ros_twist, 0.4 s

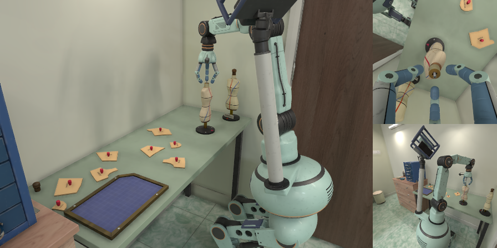R 381 -122 287, 0 0 -100, 100 -2 0, 48, tips 0 -32 146, 27 16 147, -28 16 147. Base. Camera -317 1100 631, 52 -76 -39, -83 -56 0

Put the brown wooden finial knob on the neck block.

twist: {linear: {x: 0.000, y: 0.000, z: 0.037}, angular: {x: 0.00, y: 0.00, z: 0.00}}
gripper: {position: 0.049}
thumb: {thumb_x: 0.000, thumb_y: 0.000, thumb_z: 0.000}
index: {index_x: 0.000, index_y: 0.000, index_z: 0.000}
middle: {middle_x: 0.000, middle_y: 0.000, middle_z: 0.000}
cmd_vel: {linear: {x: 0.000, y: 0.000}, angular: {z: 0.000}}
